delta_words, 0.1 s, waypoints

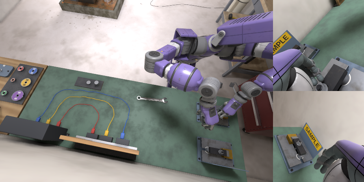R 370 636 126, 0 100 0, 40 0 -91, 48, tips 15 15 124, 24 78 126, 6 78 125, -10 40 66. L 588 793 210, 0 100 1, 58 -1 82, 30, tips 15 -24 124, 23 -69 125, 6 -70 125, -10 -40 66. Base. Camera 878, 4 91 40, 100 -4 0

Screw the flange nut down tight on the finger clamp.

R left 1 tipaway 0 open 1t500499500i500500500m500500500r500500499 L left 1 up 1 near 1 ccw 29 open 1t500501500i500500500m500500501r500500499 B500500500
